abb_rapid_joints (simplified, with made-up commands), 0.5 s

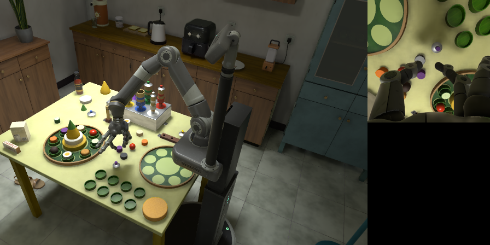R joints 15 38 36 114 -36 44 -35, 520 150 981, -6 9 -99, 52 85 5, 30, tips 0 -28 176, 30 123 158, 0 26 178, -30 125 157. Torso joints 872. Base. Camera -352 1101 2133, 35 -72 -60, -87 -49 8
MoveAbsJ [14.8,38.1,35.6,113.9,-36.3,44.2,-34.7], v10, fine, tool0;
g_MoveTo 30.0;
Set_thumb [0.0,-27.8,175.7];
Set_index [30.3,123.3,158.3];
Set_middle [0.0,25.5,178.3];
Set_ring [-30.3,124.7,156.9];
Set_torso [871.5];
Set_base [0.0,0.0,0.0];

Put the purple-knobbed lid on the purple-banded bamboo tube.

MoveAbsJ [6.1,45.1,31.3,111.6,-38.6,37.9,-26.6], v150, fine, tool0;
g_MoveTo 30.2;
Set_thumb [0.0,-28.7,175.6];
Set_index [30.3,124.3,157.7];
Set_middle [0.0,26.0,178.2];
Set_ring [-30.3,124.5,157.1];
